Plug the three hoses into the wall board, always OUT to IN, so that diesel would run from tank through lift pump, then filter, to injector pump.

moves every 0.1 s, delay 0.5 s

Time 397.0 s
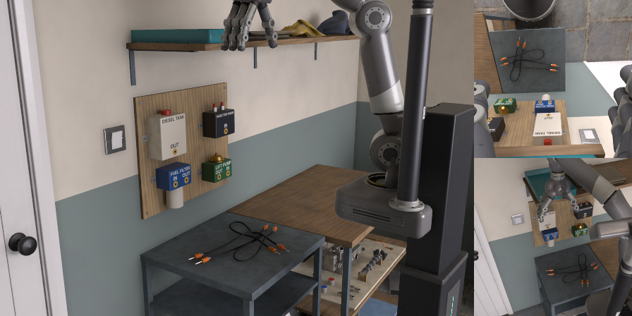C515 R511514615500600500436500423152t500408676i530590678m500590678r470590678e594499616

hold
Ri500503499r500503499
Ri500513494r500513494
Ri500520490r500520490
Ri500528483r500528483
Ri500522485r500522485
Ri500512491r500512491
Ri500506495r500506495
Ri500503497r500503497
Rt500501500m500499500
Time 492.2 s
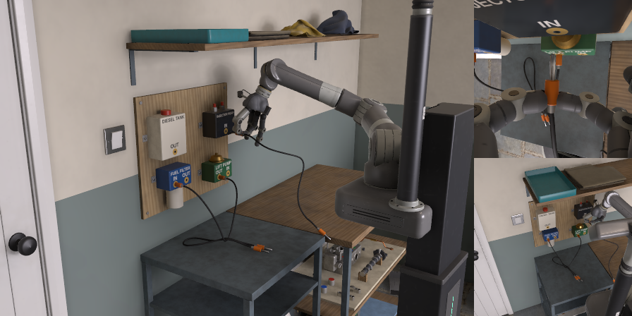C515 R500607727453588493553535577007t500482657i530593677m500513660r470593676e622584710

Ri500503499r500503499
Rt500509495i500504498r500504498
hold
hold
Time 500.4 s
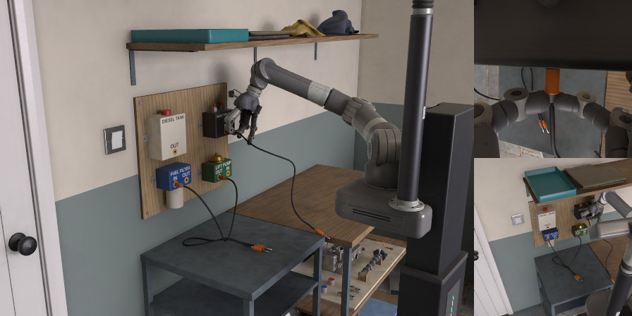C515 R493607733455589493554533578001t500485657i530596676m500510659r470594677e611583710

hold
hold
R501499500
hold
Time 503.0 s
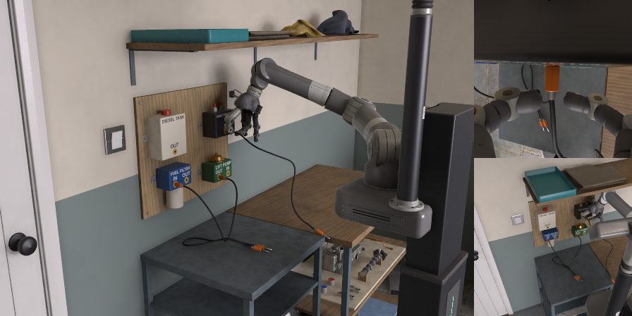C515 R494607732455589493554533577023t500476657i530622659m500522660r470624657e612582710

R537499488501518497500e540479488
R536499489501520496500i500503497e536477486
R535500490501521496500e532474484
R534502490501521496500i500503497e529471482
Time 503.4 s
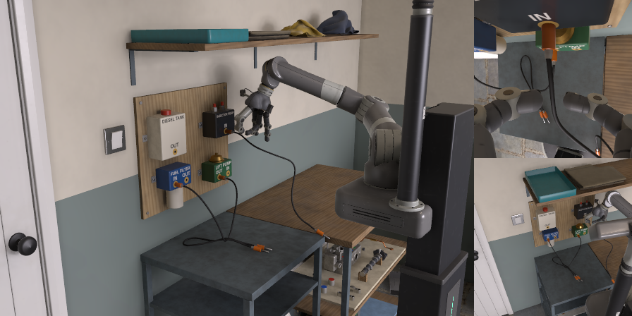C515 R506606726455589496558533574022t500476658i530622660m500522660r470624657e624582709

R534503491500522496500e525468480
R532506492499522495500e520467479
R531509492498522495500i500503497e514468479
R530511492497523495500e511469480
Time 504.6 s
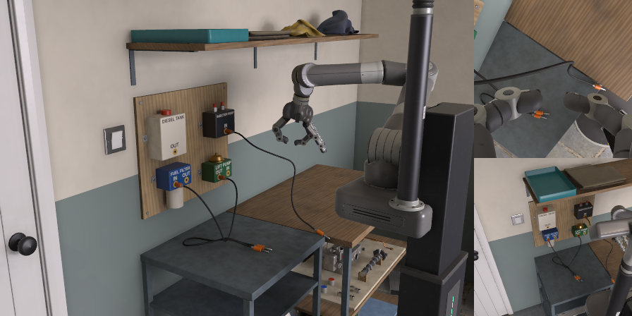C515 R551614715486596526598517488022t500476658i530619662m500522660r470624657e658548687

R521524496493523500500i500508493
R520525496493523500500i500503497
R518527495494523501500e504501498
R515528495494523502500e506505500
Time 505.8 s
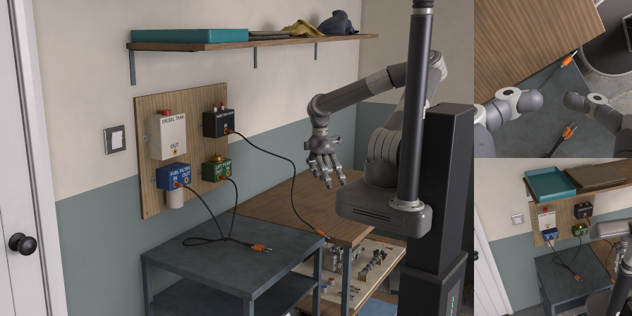C515 R577650708501600500528499404022t500476658i530625657m500522660r470624657e662541679

R495534492500520504500e496511511
R495533492500518504500e495512511
R496531493500517503500e495513511
R497524495500513502500e497511509
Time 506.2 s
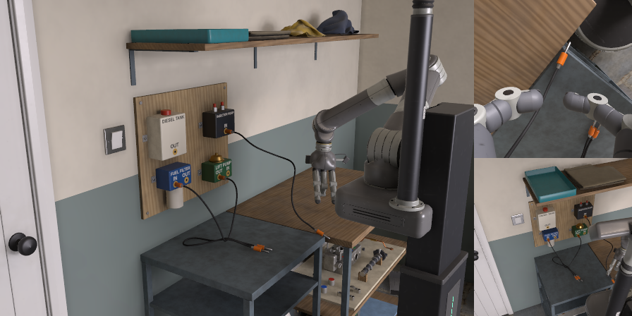C515 R577665704495600497493496400022t500476658i530625657m500522660r470624657e662545683

R498517496500508502500e497510507
R499510498
R500504499
hold
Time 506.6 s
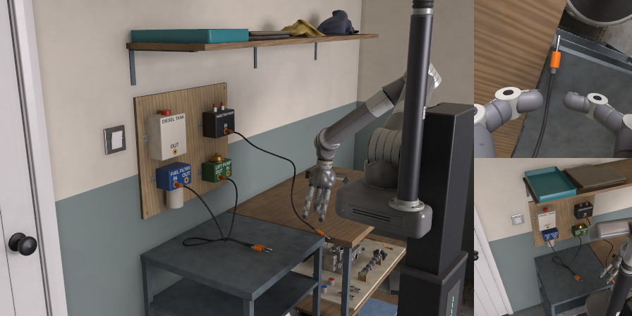C515 R575679701489599498467495406022t500476658i530625657m500522660r470624657e660549686

hold
R500500500
R501503500
R501507500500500499500
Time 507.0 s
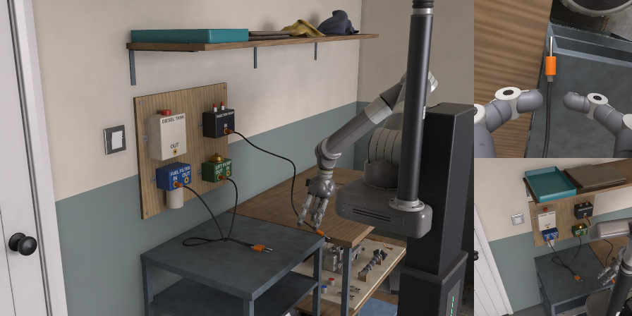C515 R574686700487599499458494410022t500476658i530625657m500522660r470624657e658553690

R503512499500500498500
R504516498499500497500e494510508
R505519498499500496500e493514510
R505521498499500496500
R502519499499500497500
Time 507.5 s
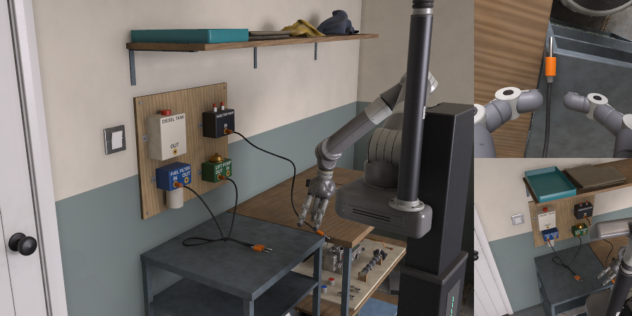C515 R574686700487599499458494409022t500476658i530625657m500522660r470624657e658554690

R499515500
R498509501
R498505500
hold
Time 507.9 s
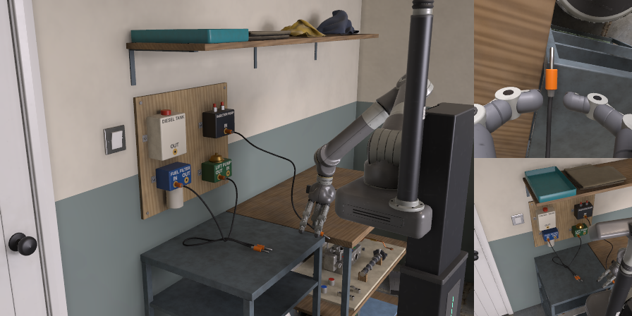C515 R577694699492600498458495410022t500476658i530625657m500522660r470624657e654560695

R500500500
hold
hold
Rt500504500m500496500
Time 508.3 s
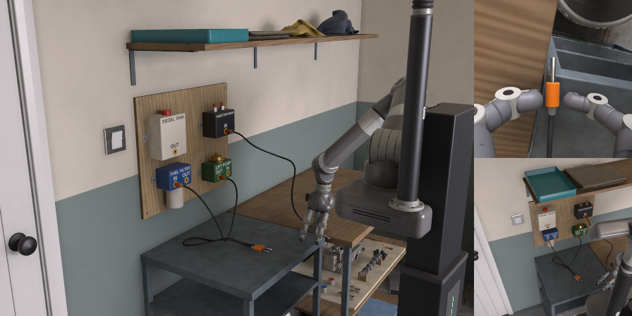C515 R576700699494600497458495410022t500476658i530625657m500522660r470624657e652563697

Rt500505500m500495500
hold
Rt500504500m500495500
Rt500498500m500499500
Rt500505496i500497503m500489494r500499502
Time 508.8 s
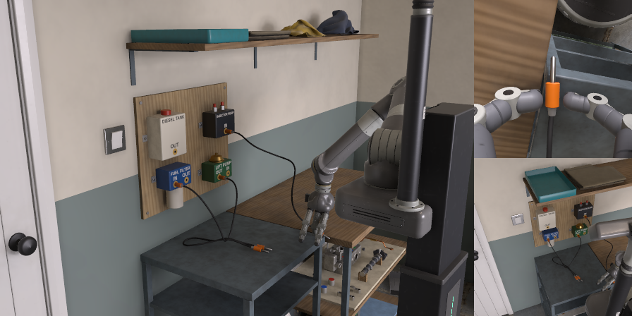C515 R576700699494600497458495410022t500476658i530625657m500522660r470624657e652563697

Rt500513492i500493506m500478486r500496503
Rt500519488i500493506m500471480r500493506
Ri500492506m500473482r500492506
Rt500519489i500492506m500472482r500492506
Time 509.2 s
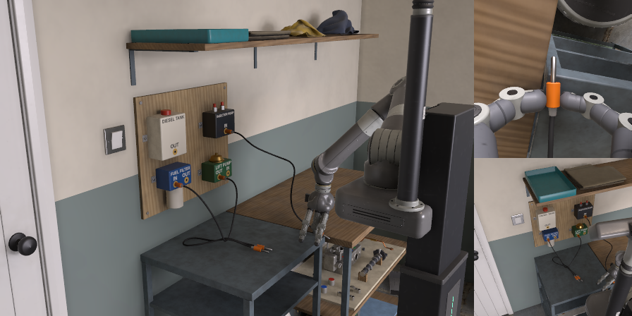C515 R576700699494600497458495410013t500481658i530625657m500517660r470624657e652563697

Rt500519489i500492506r500492506
Ri500492505r500492505
Ri500492505m500471481r500492505
R500497500i500492505r500492505
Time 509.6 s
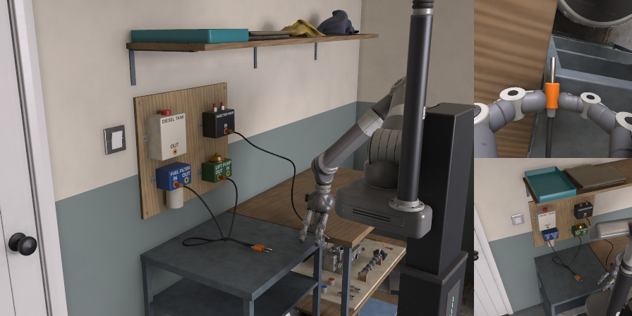C515 R576700699494600497458495410009t500482657i530619662m500514658r470621660e652563697

R500494500i500492505r500492505e502497498
R500491500i500493504r500492504e503495497
R500488500i500496502r500492504e503491495
R500486500r500493504e502489494
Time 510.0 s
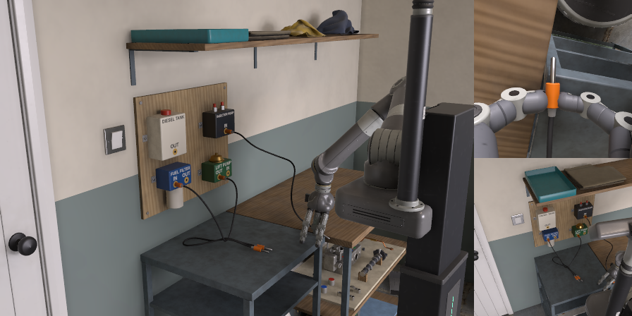C515 R576700699494600497458495410008t500483657i530610668m500514659r470611667e652563697

R500487500i500498501
R500490500
R500493500
hold
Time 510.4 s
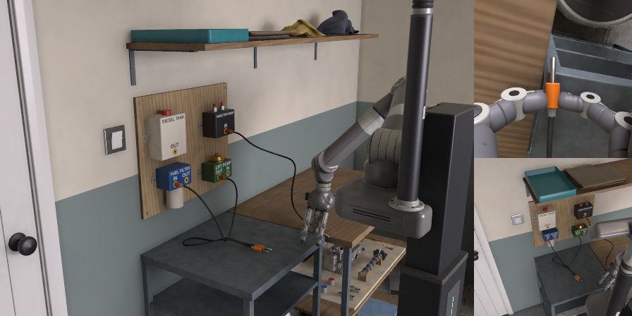C515 R576698699494600497457495410008t500483657i530601674m500514659r470602673e653561697

hold
R500500500
hold
R500498500
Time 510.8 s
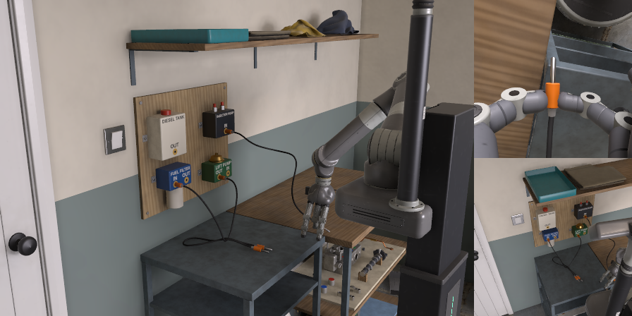C515 R576692699494600498458495410008t500483657i530598675m500514659r470595676e653557694

R500493500500499499500
R500485501500496498500e499490496
R500475502500492497500e500484492
R500468502500489497500e498477488
R500463503501486496500e497475486
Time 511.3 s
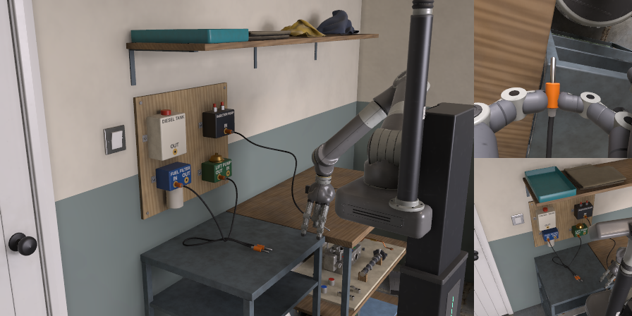C515 R576692699494600497458495410008t500483657i530598676m500514659r470595677e653556694

R500462505502483495500e497476486
R500462506503481495500e497478486
R500463506504480495500e499480485
R501464506504480495500e501482485
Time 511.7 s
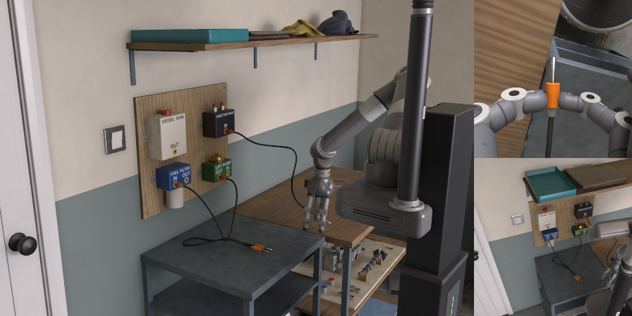C515 R576681700498600497468497405008t500483657i530598676m500514659r470595677e653548690

R501465506504479496500
R501465507505479497500
R501466507505479497500e509488482
R500466506505479497500e512492484
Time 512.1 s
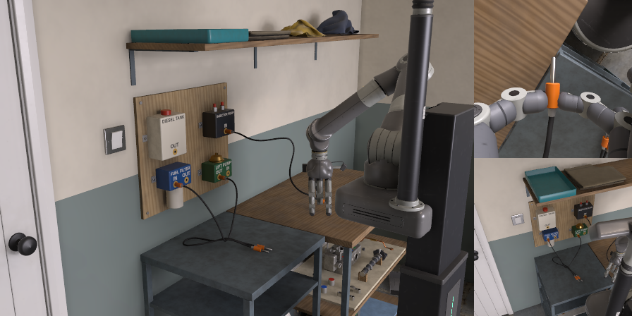C515 R577666702504600502492502400008t500483657i530598676m500514659r470595677e652540685

R499467506506478498500e513494484
R497468506506478498500e515498487
R495469505506477498500
R493471505506477499500
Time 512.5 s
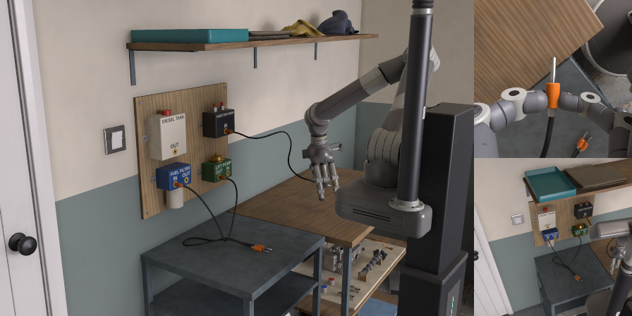C515 R577648705508599512529510405008t500483657i530598676m500514659r470595677e655531675

R491472504506477499500
R489473503505477499500e517513500
R488474502505477499500e516517503
R486476502506476500500
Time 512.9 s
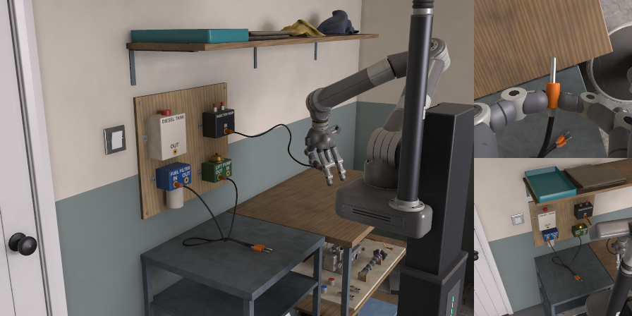C515 R576634708505597523560516422008t500483657i530598676m500514659r470595677e662530669

R484477502506476500500
R481478501505477501500
R480480501505477501500e507523515
R479481501506476501500e505526518
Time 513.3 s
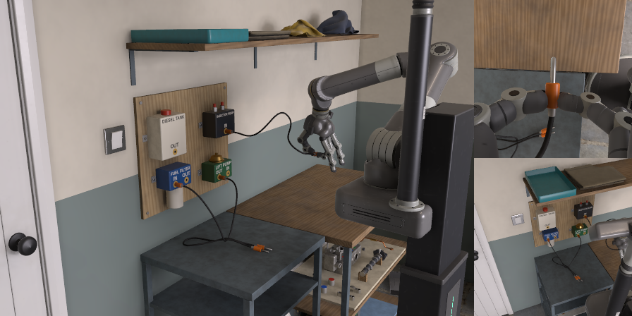C515 R571621709496595532584521450008t500483657i530598676m500514659r470595677e669535668

R477482500506476501500e502526519
R475484498505477502500
R474486498505477502500
R473487497505476502500
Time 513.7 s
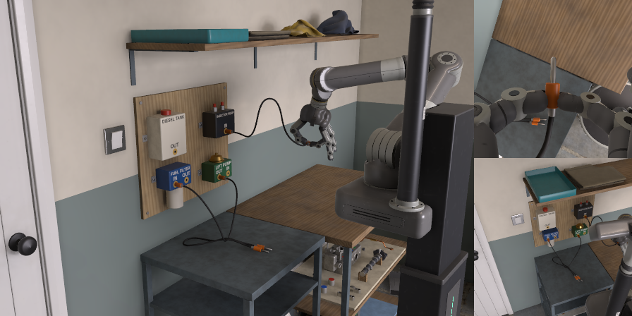C515 R564612710484592535595524481008t500483657i530598676m500514659r470595677e672541670

R472488496504476502500e489527523
R471488494504477502500e486528524
R470490491505478502500e481526524
R469492488504478502500e479522522
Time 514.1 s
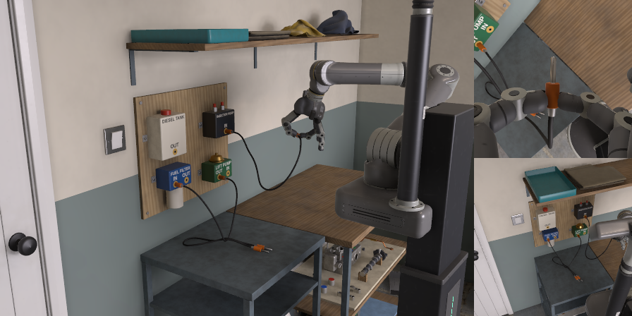C515 R553604709470589535595525518008t500483657i530598676m500514659r470595677e673552679

R467494486504478502500e476519521
R465497482504479502500e472516520
R464500477504481501500e468512519
R463503473504483500500e464509518
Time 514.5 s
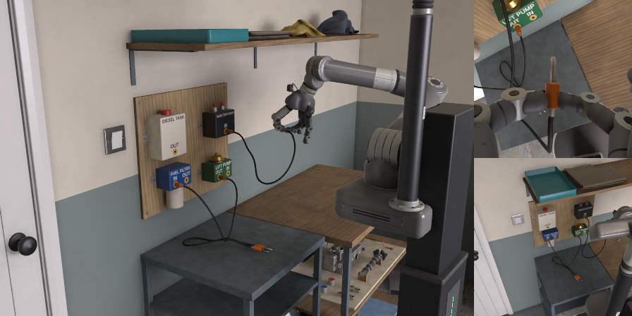C515 R540599707456586527581525553008t500483657i530598676m500514659r470595677e667563688

R462506469505484499500e461503516
R462511464505486498500e458497513
R463515460505489497500e455492510
R462518459505492497500e451489507
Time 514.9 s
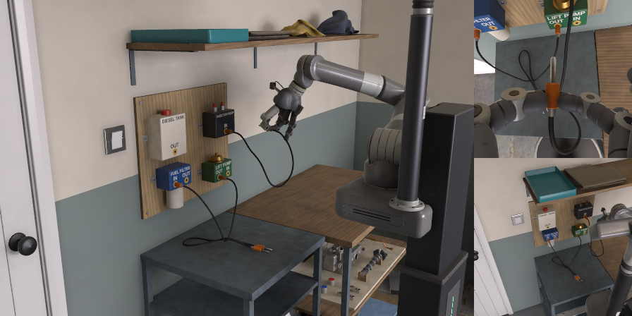C515 R523597698447583515556521580008t500483657i530598676m500514659r470595677e652572700

R462521460504493497500e448487503
R461526464503496497500e446491501
R460531470501499497500e445496499
R463535482497503497500e453505499
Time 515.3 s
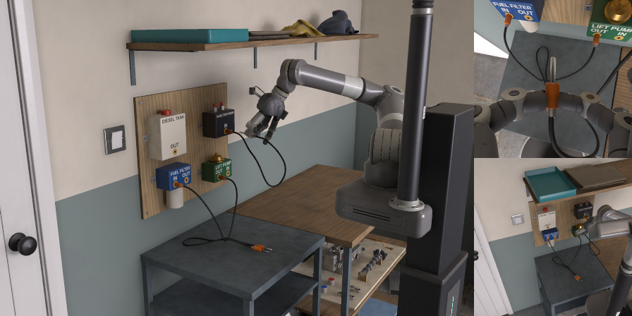C515 R508601684447584509539515591008t500483657i530598676m500514659r470595677e638572705

R469538495493508498500e464514500
R476538507491512499500e476521502
R480536515490513500500e485525503
R480533519490512501500e491527504
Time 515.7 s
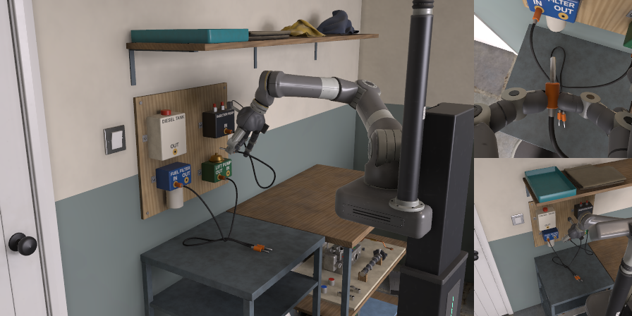C515 R491611667451586510531507595008t500483657i530598676m500514659r470595677e615567706

R479530521492511501500e491526503
R479524521494508501500e489523501
R480518518496505501500e490518500
R485511515498503501500e491511499
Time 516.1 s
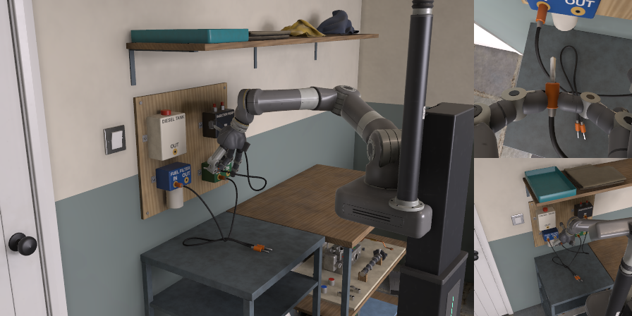C515 R477630666455589506545517588008t500483657i530598676m500514659r470595677e596574706

R490506510e494506499
R495502505e499502500
Re499503500
R501500500500501500500
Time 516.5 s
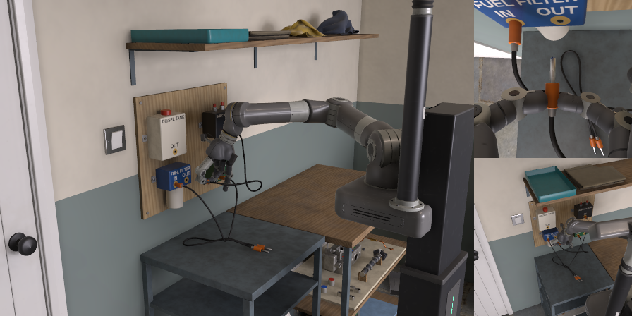C515 R468640674456590503554525580008t500483657i530598676m500514659r470595677e592582707

R501500500
hold
hold
hold
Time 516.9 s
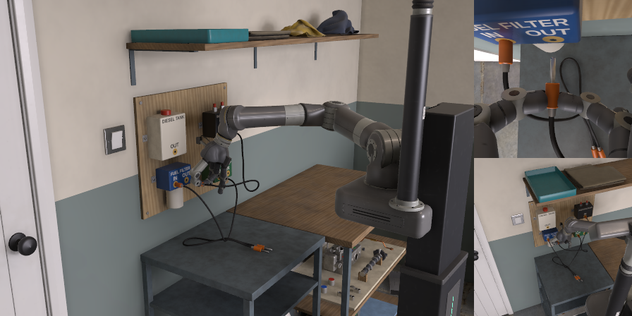C515 R464642677455589502555526579008t500483657i530598676m500514659r470595677e589585707

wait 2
R495498503500501501500
R490497506501502501500
R490498505
R493499503
R496499503
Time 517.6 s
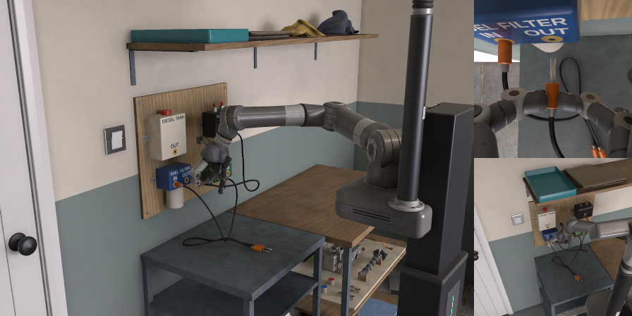C515 R464643677455589503556526579008t500483657i530598676m500514659r470595677e589586707

R497500504
R496500503
R496500502
hold
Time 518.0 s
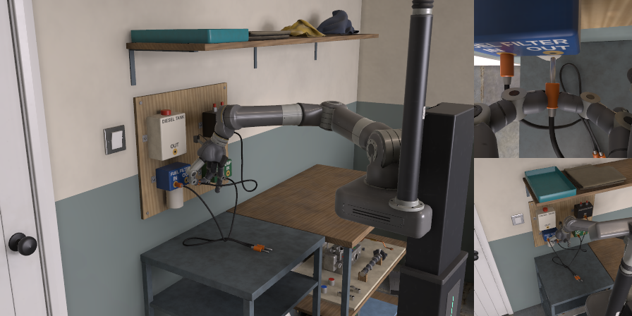C515 R461642679455589504557526578008t500483657i530598676m500514659r470595677e587585706

hold
hold
R497500502
R494500504
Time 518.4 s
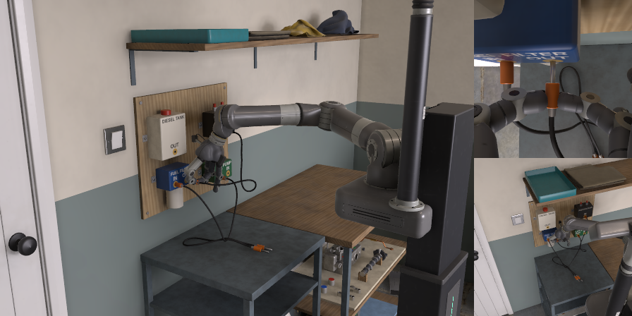C515 R459642680455589504557526578008t500483657i530598676m500514659r470595677e585585705

R493500505e496504499
R493499506e496505499
R493500506
R492500506
R491500507
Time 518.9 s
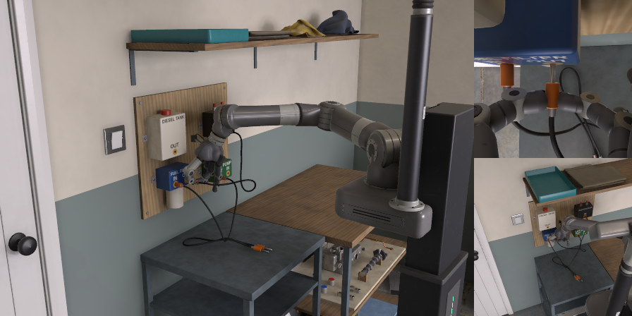C515 R458642681454589504557526578008t500483657i530598676m500514659r470595677e584585705

R489500509
R489500509
R491500508
R492500507
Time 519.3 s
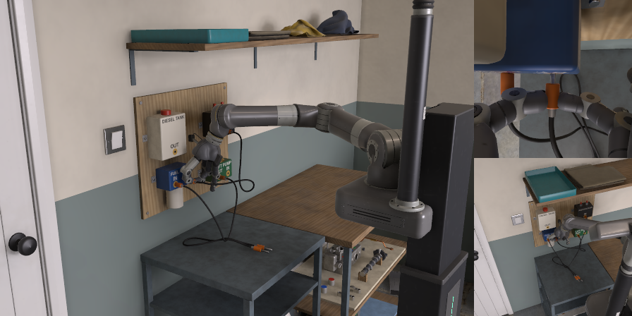C515 R456642682455589504557526578008t500483657i530598676m500514659r470595677e583586705

hold
hold
R494499506
R496500504
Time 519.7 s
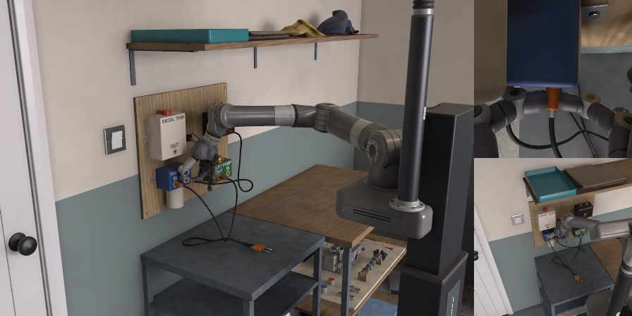C515 R454642683455589504557526578008t500483656i530598676m500514659r470595677e581587704

R498500503
R500500501
R502500500
R504500499e502502501
R503500498
